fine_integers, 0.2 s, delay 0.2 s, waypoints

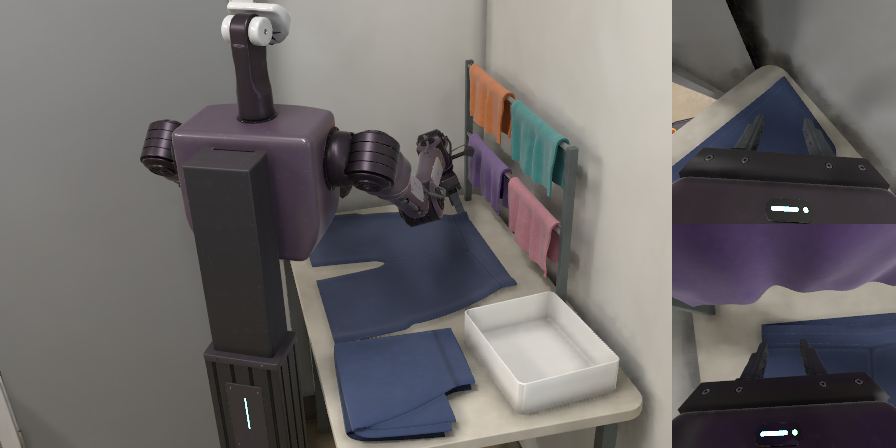R 685 -293 60, 15 -30 -94, -89 -46 0, 45. L 601 73 69, 15 46 -87, 95 -30 0, 55. Base. Camera -1279 -616 1081, 83 29 -47, 30 -95 -7
68532,-29303,6019,24981,-15268,4377,4542,60108,7306,6925,-22478,-16429,-5900,5538,0,0,0

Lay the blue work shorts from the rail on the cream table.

69376,-30214,3605,25045,-15295,4397,4582,60867,10903,3919,-22178,-16211,-6331,5538,44,-48,0
